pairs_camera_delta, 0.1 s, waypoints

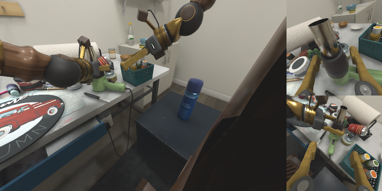R -48 -130 358, -81 36 46, 20 -58 79, 95. L -209 -118 416, -12 -30 95, 99 -6 10, 85. Camera 253, 1 -81 -59

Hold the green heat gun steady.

R: position x=-11 y=+4 z=+6 rotation rx=-0.2 ry=+0.6 rz=+0.3 grip=-40 | L: position x=+0 y=+0 z=-1 rotation rx=+0.2 ry=-0.1 rz=-0.3 grip=-40
